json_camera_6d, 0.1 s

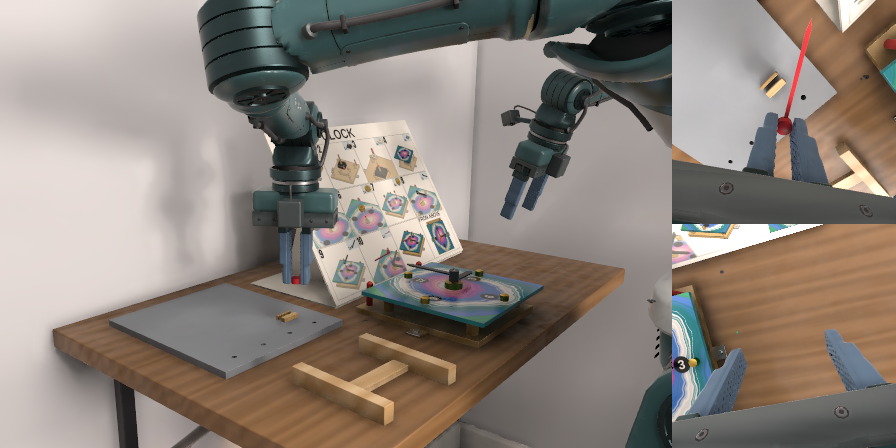R 320 -30 1101, -23 87 43, 65 -19 74, 76. L -55 71 884, 0 97 23, 99 3 -13, 14. Base. Camera 354, 0 -97 -23
{"right": {"position": [0.320, -0.030, 1.101], "rotation": [-0.724, -0.453, 0.519, 0.648, -0.192, 0.737], "gripper": 0.076}, "left": {"position": [-0.055, 0.071, 0.884], "rotation": [0.132, -0.223, 0.966, 0.991, 0.035, -0.128], "gripper": 0.014}, "base": [0.000, 0.000, 0.000]}

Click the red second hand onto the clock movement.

{"right": {"position": [0.320, -0.030, 1.101], "rotation": [-0.724, -0.453, 0.519, 0.648, -0.192, 0.737], "gripper": 0.076}, "left": {"position": [-0.036, 0.072, 0.874], "rotation": [0.368, -0.210, 0.906, 0.930, 0.080, -0.359], "gripper": 0.000}, "base": [0.000, 0.000, 0.000]}
